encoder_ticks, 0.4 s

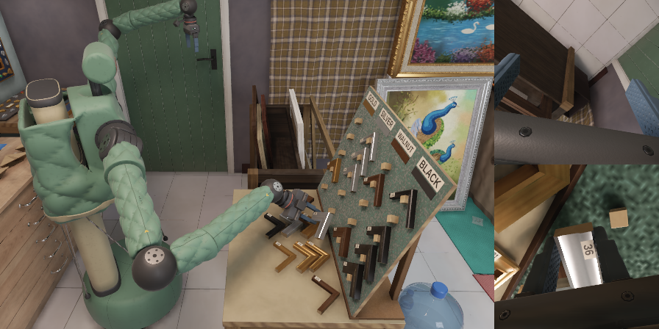R joints -39 78 32 120 29 -60 113, 661 -694 825, 71 -41 -57, 70 41 58, 35. L joints 150 59 -120 108 123 -104 45, 609 376 1240, 0 0 -100, 0 100 0, 110. Torso joints 511. Base. Camera -27 -1444 1689, 40 75 -54, 88 -47 -1
1607,2937,2413,3419,2373,1369,3338,35,3753,2725,680,3274,3453,868,2555,110,511,0,0,2048

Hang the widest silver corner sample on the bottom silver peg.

1616,3096,2268,3424,2120,1375,3669,0,3754,2726,680,3275,3453,868,2555,110,511,0,0,2048
